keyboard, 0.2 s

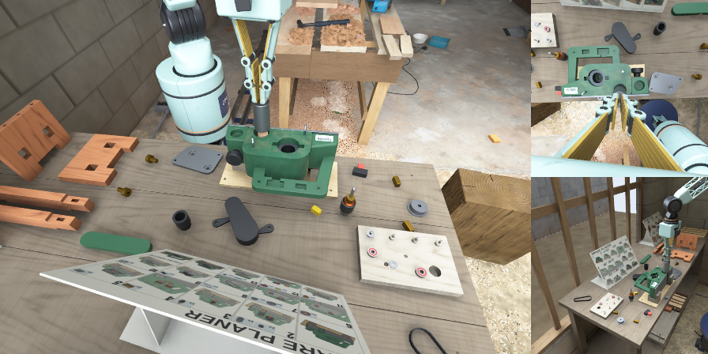R -25 324 525, 0 100 -1, -94 0 33, 7. Camera 582, -3 77 64, 100 4 0

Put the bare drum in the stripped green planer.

> a2 f4 s3 x7
